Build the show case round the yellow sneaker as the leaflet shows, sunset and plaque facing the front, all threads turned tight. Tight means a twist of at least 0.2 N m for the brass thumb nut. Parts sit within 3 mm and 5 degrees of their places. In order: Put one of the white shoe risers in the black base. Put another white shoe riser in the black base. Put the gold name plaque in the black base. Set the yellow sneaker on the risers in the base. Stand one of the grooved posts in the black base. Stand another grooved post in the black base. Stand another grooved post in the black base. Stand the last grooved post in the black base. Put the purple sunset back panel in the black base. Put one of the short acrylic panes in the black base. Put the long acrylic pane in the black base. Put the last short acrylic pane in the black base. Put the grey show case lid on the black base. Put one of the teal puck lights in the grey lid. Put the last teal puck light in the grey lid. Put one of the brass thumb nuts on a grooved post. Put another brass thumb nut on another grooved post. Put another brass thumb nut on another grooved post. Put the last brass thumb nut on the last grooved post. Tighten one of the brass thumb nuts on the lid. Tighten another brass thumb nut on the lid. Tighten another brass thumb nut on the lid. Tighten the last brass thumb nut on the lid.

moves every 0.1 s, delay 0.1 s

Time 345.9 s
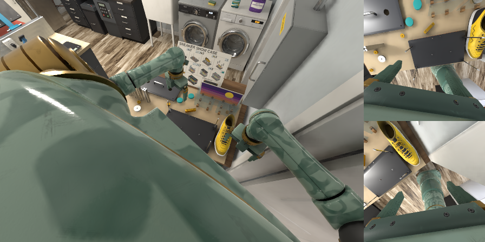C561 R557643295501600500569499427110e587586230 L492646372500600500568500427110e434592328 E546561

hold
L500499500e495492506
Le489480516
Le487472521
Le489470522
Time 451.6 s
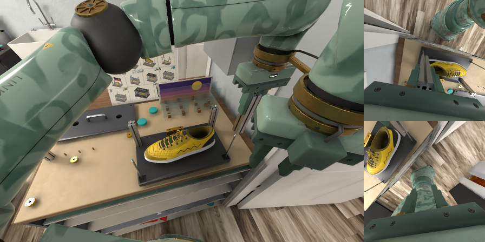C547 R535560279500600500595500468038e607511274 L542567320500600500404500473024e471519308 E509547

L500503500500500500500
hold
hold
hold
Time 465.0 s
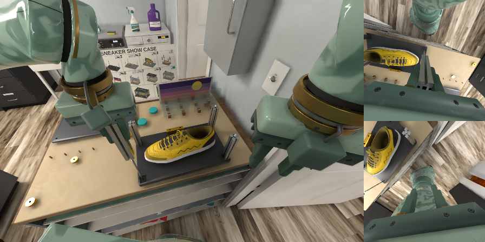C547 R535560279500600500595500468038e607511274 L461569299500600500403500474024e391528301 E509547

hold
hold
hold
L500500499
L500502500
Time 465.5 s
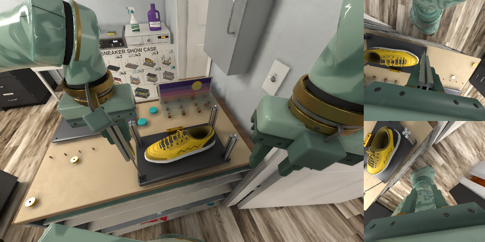C547 R535560279500600500595500468038e607511274 L462569299500600500403500474024e391529301 E509547

L500504500
L500505500
L500505500
L500504500
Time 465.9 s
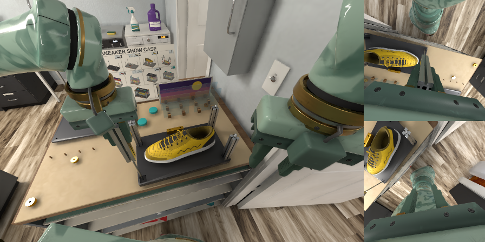C547 R535560279500600500595500468038e607511274 L462572299500600500403500474024e391531302 E509547

L500504499
L500504499
L500504500
hold
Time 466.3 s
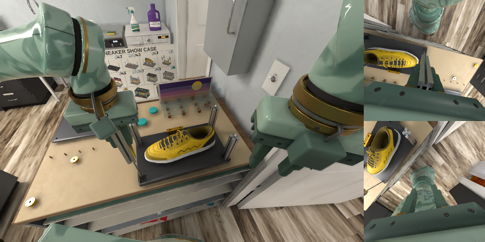C547 R535560279500600500595500468038e607511274 L462574299500600500403500474024e391532302 E509547

L500500499
hold
hold
L500504500
L500510500
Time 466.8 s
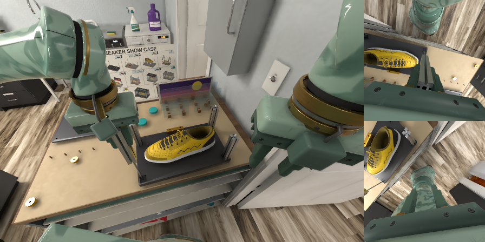C547 R535560279500600500595500468038e607511274 L462574299500600500403500474024e391532302 E509547

L499519499
L499527499
L500535500
L500540500
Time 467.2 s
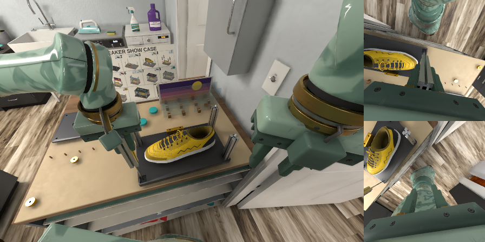C547 R535560279500600500595500468038e607511274 L461584299500600500403500474024e390541302 E509547

L500540499
L499538499
L499533500
L499528500
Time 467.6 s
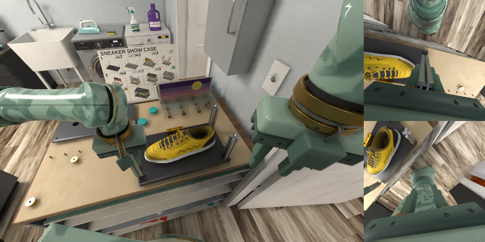C547 R535560279500600500595500468038e607511274 L462600299500600500403500474024e389551300 E509547

L499523500
L500519500e499517494
L499514500
L499509500
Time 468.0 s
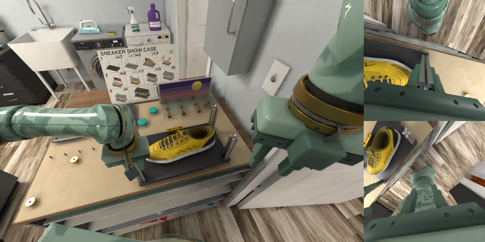C547 R535561279500600500595500468038e607511274 L462611299500600500403500474024e389560298 E509547

hold
hold
hold
L499501500
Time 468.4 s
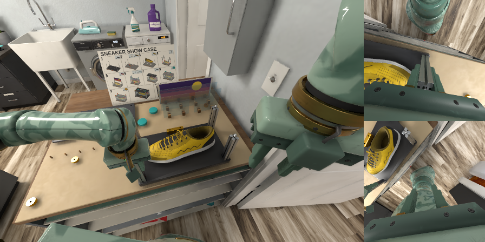C547 R535561279500600500595500468038e607511275 L462612299500600500403500474024e389561298 E509547

L499500500500500500514
L499499500
hold
hold
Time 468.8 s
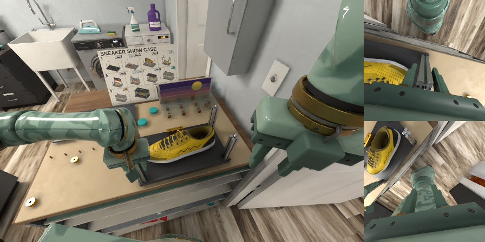C547 R535561279500600500595500468038e607511274 L461612299500600500403500474038e389561297 E509547

L501498499
L501494499
L500487500
L500475500
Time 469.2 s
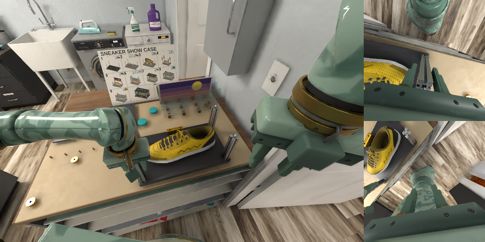C547 R535561279500600500595500468038e607511274 L462611299500600500403500474038e389560298 E509547

L500463500
L500453501
L497450504
L489458515
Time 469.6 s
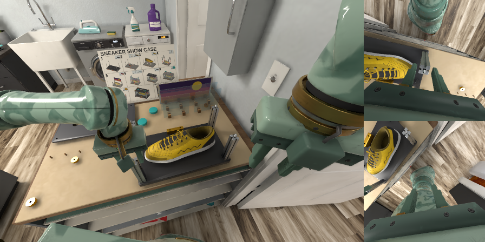C547 R535561279500600500595500468038e607511274 L461596299500600501403500474038e389549301 E509547

L480470528
L475485535
L474496536
L478501530
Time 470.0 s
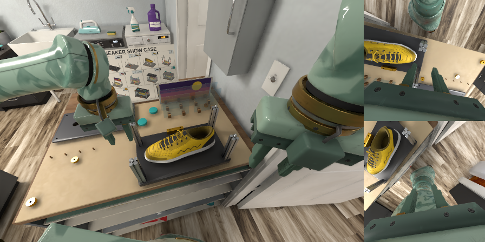C547 R535561279500600500595500468038e608511274 L453583312500600500403500474038e383541295 E509547

L483501524
L488502516
L493501509
L497500504
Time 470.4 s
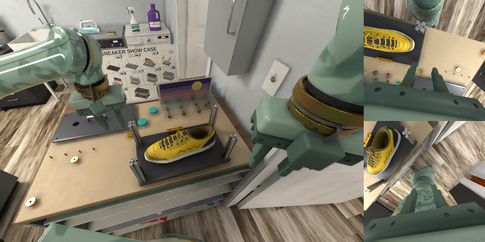C547 R535561279500600500595500468038e607511274 L446583320500600500403500475038e381543293 E509547

hold
L500500500
hold
B500500499
B501499493
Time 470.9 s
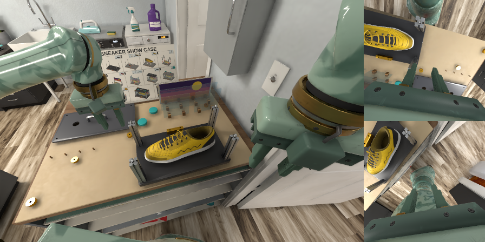C547 R535561279500600500595500468038e608511274 L446583322500600500403500474038e381543293 E509547

B503497482
B505495469
B507494457
B509492446
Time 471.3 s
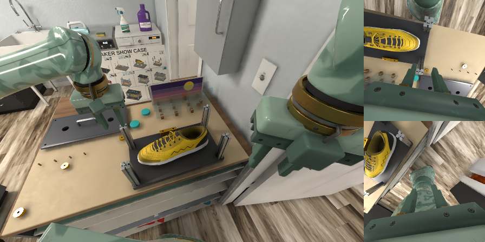C547 R535561279500600500595500468038e606511276 L446583322500600500403500474038e379543291 E509547

B511490437
B512489431
B512489428
B512488425
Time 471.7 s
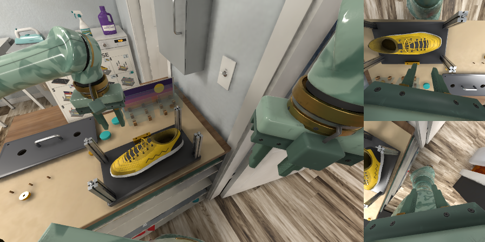C547 R535561279500600500595500468038e607511274 L446584322500600500403500474038e380543293 E509547

B512488426
B512489428
B511490434
B509491442
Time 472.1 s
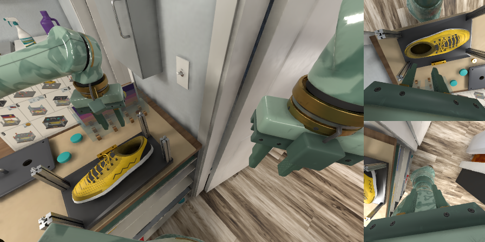C547 R535561279500600500595500468038e607511274 L446583322500600500403500474038e380543293 E509547

B508493451
B506495462
B504496475
B502498488
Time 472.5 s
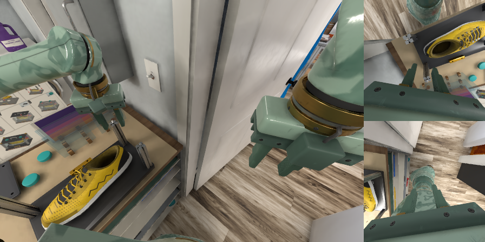C547 R535561279500600500595500468038e606511275 L446583322500600500403500474038e379543292 E509547

hold
hold
hold
hold
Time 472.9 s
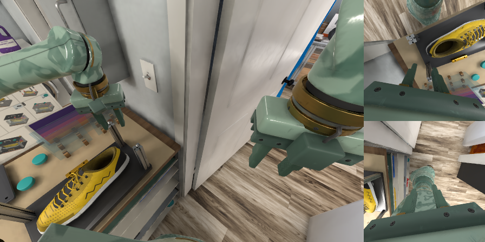C547 R535561279500600500595500468038e608511274 L446583322500600500403500474038e381543293 E509547

hold
E511500
E537501
E570503
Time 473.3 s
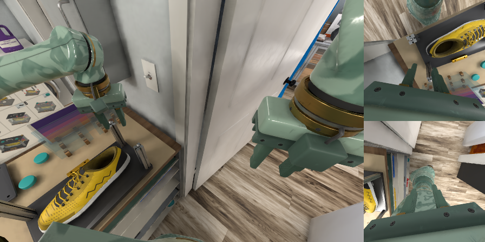C547 R538561277500600500593500464038e610511269 L450583324500600500402500479038e384543299 E511547

E601505
E622506
E628506
E617505
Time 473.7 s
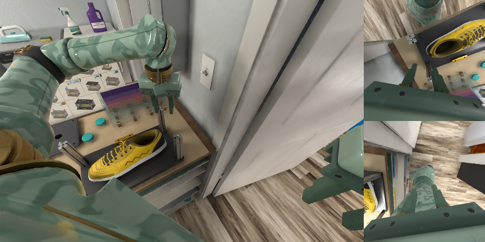C548 R553560258500600500571500430038e615511222 L491583335500600500402500519038e420542338 E535548

E592504
E556503
hold
hold
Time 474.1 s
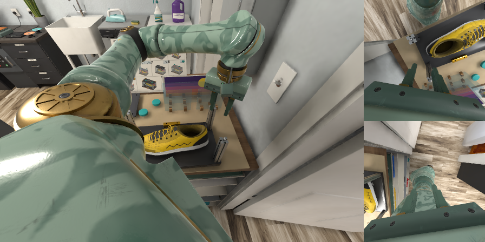C549 R559560236500600500541500409038e604511179 L530583331500600500416500554038e465542360 E556549

hold
hold
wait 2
L499500503500498500488
L499500506500496500500
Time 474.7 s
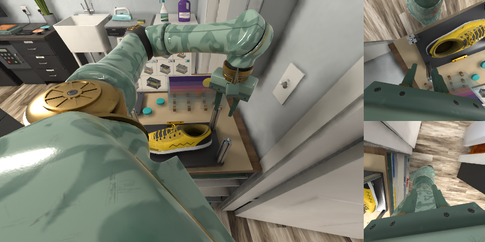C550 R559560235500600500539500408038e603511178 L531583330500600500417500555038e467542360 E557549

L498501512500492500500
L497502517500488500500
L496502522500484500500
L495502525500482500500
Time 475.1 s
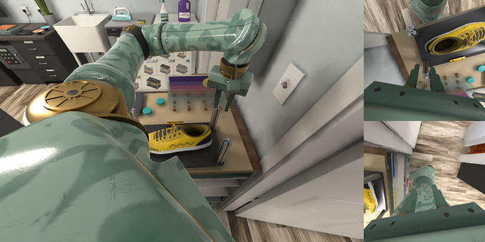C550 R559560235500600500539500408038e603511177 L531583336500600500410500543026e464542360 E557549

L495502526500482500500
L496503526501482500500
L496503526501481500500
L496502526500481500500
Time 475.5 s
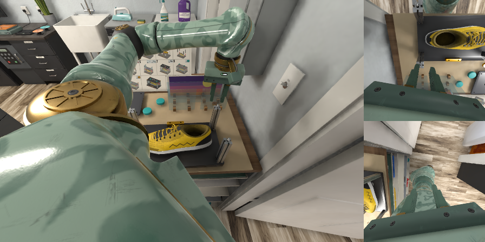C550 R559560235500600500539500408038e603511177 L529585348500600500401500516026e459542360 E557549

L495502527500482500500
L495502526500482500500
L496502525501482500500
L496502526501481500500
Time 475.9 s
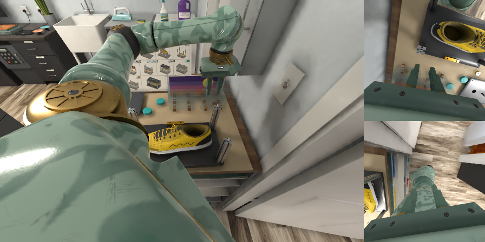C550 R559560235500600500539500408038e603511177 L527586361500600500401500485026e455542360 E557549

L496502527500481500500
L496502526500482500500
L496503526501482500500
L495503526501482500500
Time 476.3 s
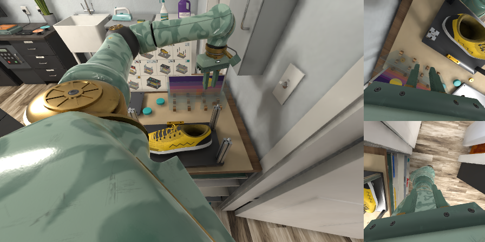C550 R559560235500600500539500408038e603511177 L526587371500600500408500461026e455542360 E557549

L495502526500482500500
L496502526500482500500
L496502526501481500500
L496502526501481500500
